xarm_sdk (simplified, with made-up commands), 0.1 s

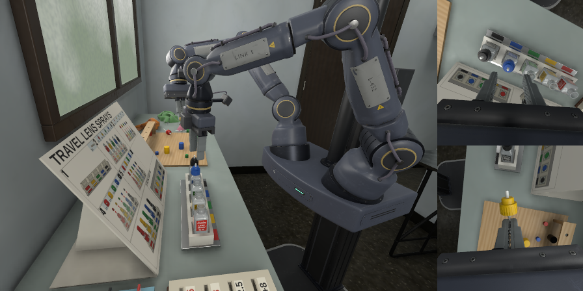R 482 -294 193, 0 32 -95, 100 0 0, 2. L 500 -40 160, 0 -7 -100, -10 99 -7, 43. Base. Camera 678 508 410, -38 -85 -37, -92 39 6
right.set_servo_cartesian([482.0, -294.3, 193.4, 179.9, -18.8, 90.2])
right.set_gripper_position(14)
left.set_servo_cartesian([500.5, -39.6, 160.1, -175.9, -0.6, -174.2])
left.set_gripper_position(331)
base.move(0.0, 0.0, 0.0)

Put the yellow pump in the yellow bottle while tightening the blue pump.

right.set_servo_cartesian([482.2, -294.4, 193.3, 179.9, -18.8, 90.2])
right.set_gripper_position(0)
left.set_servo_cartesian([500.5, -29.5, 173.3, -172.2, -4.7, -150.8])
left.set_gripper_position(332)
base.move(0.2, -0.1, 0.0)
